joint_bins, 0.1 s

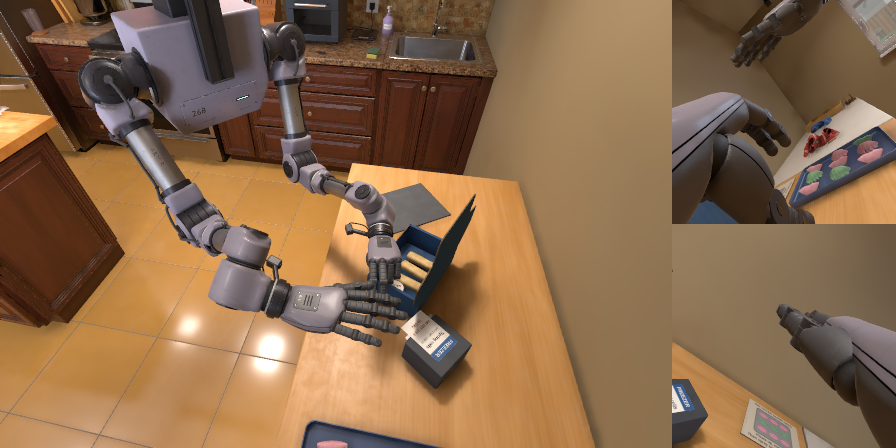R joints 34 -5 90 37 -64 -36, 696 -97 289, 44 37 -82, 63 52 58, 32, tips 60 101 75, 30 143 97, 5 154 102, -20 144 98, -44 122 86. L joints 14 -8 93 54 -49 -58, 619 50 164, 53 -47 -71, -53 47 -70, 66, tips 15 -6 124, 24 -87 125, 5 -87 125, -11 -40 66, -27 -38 59. Torso joints 620. Base. Camera 910 -321 858, -54 46 -71, 65 76 0

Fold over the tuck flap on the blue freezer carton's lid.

127 127 129 127 128 128 78 128 128 128 128 128 128 128 128 128 128 128 128 128 129 127 127 129 129 128 128 128 177 128 128 128 128 128 128 128 128 128 128 128 128 128 128 128 128 125 133 130
